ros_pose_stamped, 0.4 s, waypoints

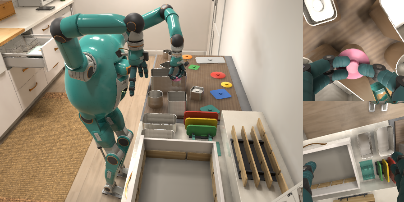R 385 -420 1240, 0 0 -100, 0 100 0, 126, tips 0 -75 146, 12 74 147, -12 74 147. L 441 83 1003, 1 -1 -100, -50 -86 0, 13, tips 0 16 130, 12 -13 131, -12 -15 132. Base. Camera 695 -1242 1731, -25 80 -55, 96 28 -3
right_pose: {position: {x: 0.3850, y: -0.4196, z: 1.2398}, orientation: {x: 0.000, y: 1.000, z: 0.001, w: 0.002}}
right_gripper: {position: 0.1261}
right_thumb: {thumb_x: 0.0000, thumb_y: -0.0749, thumb_z: 0.1456}
right_index: {index_x: 0.0115, index_y: 0.0736, index_z: 0.1467}
right_middle: {middle_x: -0.0115, middle_y: 0.0736, middle_z: 0.1467}
left_pose: {position: {x: 0.4412, y: 0.0830, z: 1.0027}, orientation: {x: 0.965, y: -0.261, z: 0.004, w: 0.002}}
left_gripper: {position: 0.0128}
left_thumb: {thumb_x: 0.0000, thumb_y: 0.0156, thumb_z: 0.1296}
left_index: {index_x: 0.0115, index_y: -0.0133, index_z: 0.1310}
left_middle: {middle_x: -0.0115, middle_y: -0.0154, middle_z: 0.1316}
base: {forward: 0.0000, left: 0.0000, turn_left: 0.000}

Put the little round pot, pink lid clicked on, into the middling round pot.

right_pose: {position: {x: 0.3851, y: -0.4196, z: 1.2387}, orientation: {x: 0.000, y: 1.000, z: 0.001, w: 0.001}}
left_pose: {position: {x: 0.4293, y: 0.1206, z: 1.0493}, orientation: {x: 0.969, y: -0.246, z: -0.001, w: 0.000}}
left_gripper: {position: 0.0000}
left_thumb: {thumb_x: 0.0000, thumb_y: 0.0057, thumb_z: 0.1235}
left_index: {index_x: 0.0115, index_y: -0.0042, index_z: 0.1259}
left_middle: {middle_x: -0.0115, middle_y: -0.0053, middle_z: 0.1265}
base: {forward: 0.0001, left: 0.0000, turn_left: 0.000}
